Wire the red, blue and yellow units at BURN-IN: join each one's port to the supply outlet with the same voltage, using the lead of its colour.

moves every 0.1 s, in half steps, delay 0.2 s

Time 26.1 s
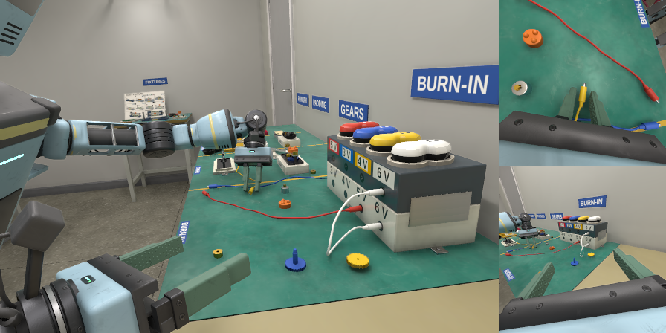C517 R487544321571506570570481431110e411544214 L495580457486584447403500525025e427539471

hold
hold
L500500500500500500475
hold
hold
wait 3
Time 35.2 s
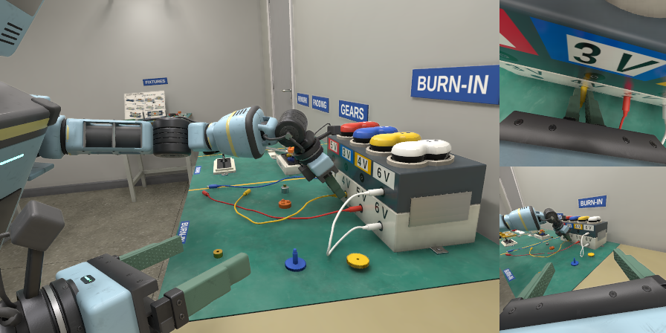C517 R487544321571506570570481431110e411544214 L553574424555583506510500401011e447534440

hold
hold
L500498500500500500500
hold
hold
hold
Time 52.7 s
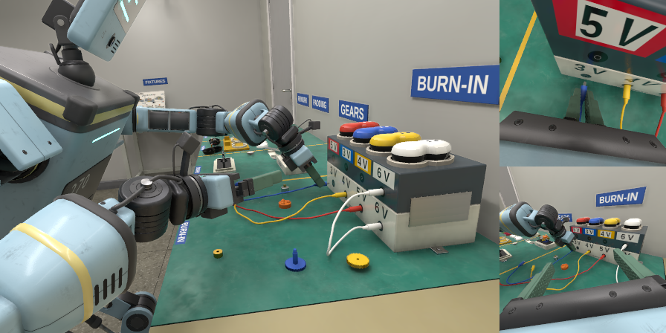C517 R501544383573506568568481429110e423544278 L545574445555583505510499401010e465533501

L509500501
L509500501
L511500502501500498500
L511500502
L511500502
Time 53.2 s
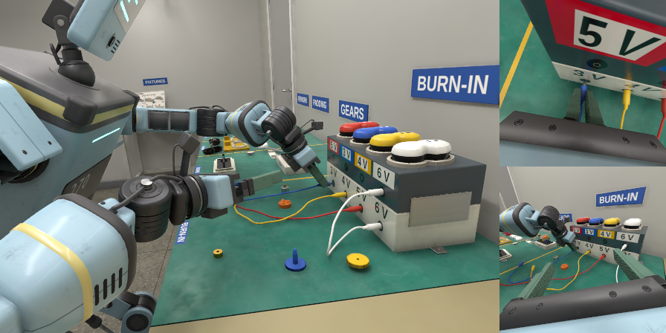C517 R501544383573506568568481429110e423544278 L548574445556583505510499401010e465533500

L512500500
L512500500
L513500501
L513500501
L515500502
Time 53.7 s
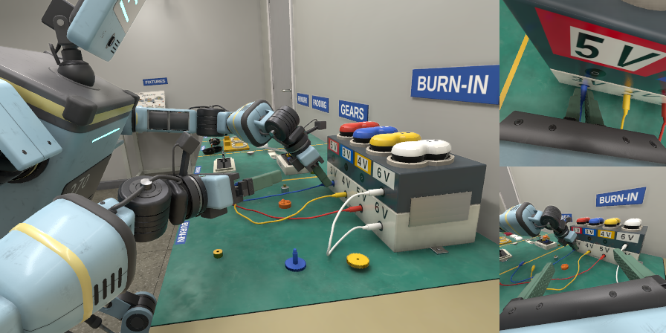C517 R501544383573506568568481429110e423544278 L550574445555583505510500401010e466533498

L520500503
L522500502
L527502503
L531502503
L504504500500500500500
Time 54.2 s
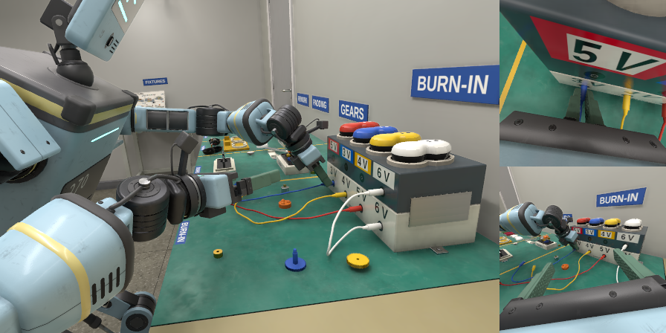C517 R500543383573506568568481429110e423544278 L550574445554584506510500401010e466533496

hold
hold
hold
hold
hold
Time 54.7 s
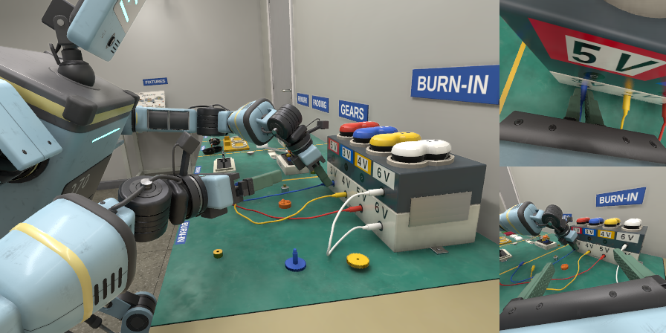C517 R501544383573506568568481429110e423544278 L550574445553585506510500401010e466532497

L501504498
L498504499
L497502498
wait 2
L497502498499500502516
hold
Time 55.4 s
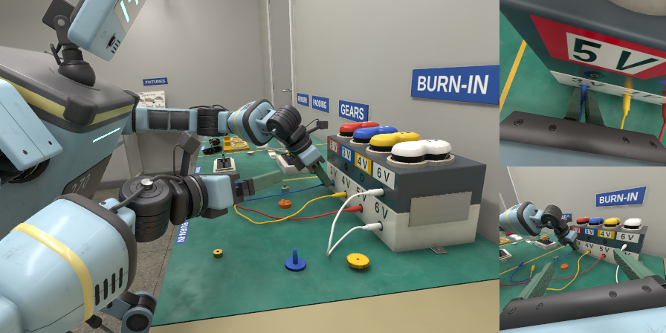C517 R501544383573506568568481429110e423544278 L550574445554584506510500401010e466533497

hold
hold
L499498502500500500504
L496494502
L490486501
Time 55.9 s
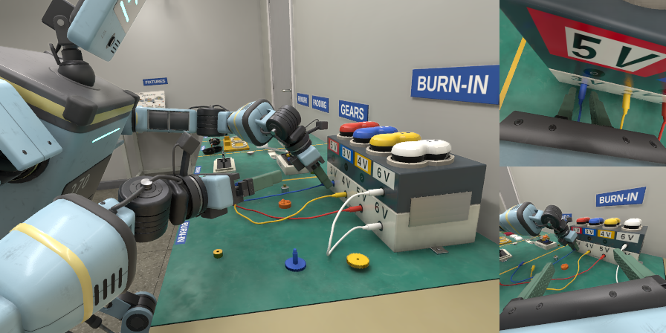C517 R501544383573506568568481429110e423544278 L549574445553584505510500401030e466533497

L484476499
L473470502500498500500
L459466510500494500500
L444466522500488500500
L433468529500482500500
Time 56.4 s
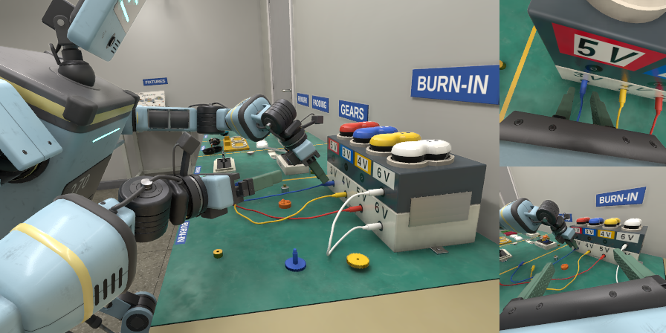C517 R501544383573506568568481429110e423544278 L544569446554584506511500401030e465530502

L421476536500478500500
L411484541500474500500
L403492546502470501500
L403498546502468501500e481486545
L403506546500466500500e481464545
